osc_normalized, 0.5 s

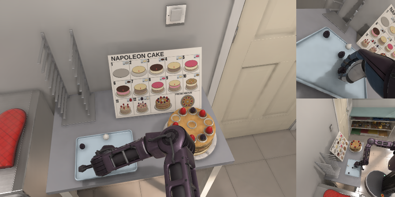R 470 96 825, 0 0 -100, 100 7 0, 19, tips 12 22 105, 21 53 106, 6 53 106, -9 34 56, -18 33 50. Base. Camera 43 -89 1721, 65 3 -76, 3 -100 -1

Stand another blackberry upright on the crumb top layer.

[0.005, -0.003, 0.123, 0.000, 0.000, 0.000, 0.93, 0.005, 0.045, -0.010, -0.007, -0.028, -0.006, -0.001, 0.010, -0.005, 0.000, 0.000, -0.021, 0.002, 0.001, -0.020, 0.000, 0.000, 0.000]
